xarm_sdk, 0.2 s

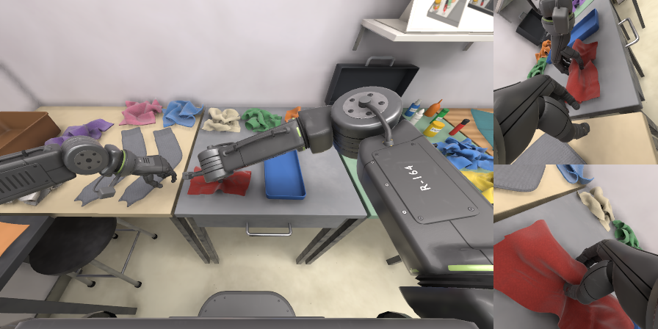R 487 87 795, 0 0 -100, 100 4 0, 20, tips 14 27 103, 17 61 105, 4 60 104, -10 60 102, -23 61 92. L 432 242 841, 9 -1 -100, -48 88 -5, 14, tips 12 -21 104, 13 -58 105, 5 -37 63, -8 -34 55, -18 -33 50. Base. Head 0 49. Camera 131 2 1270, 66 0 -75, 0 -100 0
right.set_servo_cartesian([486.7, 87.4, 795.3, -179.9, 0.2, 92.2])
right.set_gripper_position(216)
right.move_thumb(13.9, 27.3, 102.8)
right.move_index(17.5, 61.0, 104.7)
right.move_middle(3.7, 59.8, 104.5)
right.move_ring(-10.1, 59.6, 102.5)
right.move_little(-23.3, 61.2, 92.0)
left.set_servo_cartesian([432.1, 241.7, 841.4, -177.3, 4.2, -151.1])
left.set_gripper_position(149)
left.move_thumb(12.3, -20.5, 104.0)
left.move_index(12.7, -58.0, 105.0)
left.move_middle(5.2, -36.6, 62.7)
left.move_ring(-8.2, -33.7, 55.3)
left.move_little(-17.9, -33.0, 49.9)
base.move(0.0, 0.0, 0.0)
head.move(0.0, 48.8)

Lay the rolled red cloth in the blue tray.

right.set_servo_cartesian([486.6, 87.3, 796.6, -179.9, 0.3, 92.2])
right.set_gripper_position(47)
right.move_thumb(13.9, 38.3, 99.8)
right.move_index(17.5, 51.0, 103.7)
right.move_middle(3.7, 57.2, 104.3)
right.move_ring(-10.1, 55.6, 102.5)
right.move_little(-23.3, 57.2, 92.0)
left.set_gripper_position(150)
left.move_thumb(12.4, -20.8, 104.1)
left.move_index(12.5, -57.7, 105.0)
left.move_middle(5.1, -36.5, 62.7)
left.move_ring(-8.3, -33.6, 55.3)
left.move_little(-17.7, -33.3, 50.1)
base.move(-0.2, 0.1, 0.0)
